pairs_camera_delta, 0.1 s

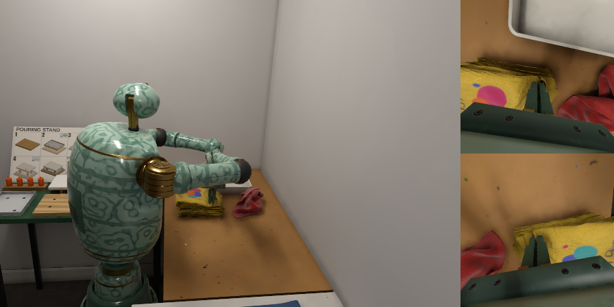R -88 219 1697, -10 94 34, -98 -5 -17, 3. L -95 168 1834, -9 94 32, 99 5 15, 3. Base. Camera 878, 7 -94 -34

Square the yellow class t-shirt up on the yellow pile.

R: position x=+4 y=-6 z=-2 rotation rx=-0.4 ry=-1.1 rz=+3.0 grip=+1 | L: position x=+3 y=-4 z=-1 rotation rx=-0.7 ry=-0.8 rz=+3.6 grip=+2 | base forward=+0 left=+0 turn_left=+0.0
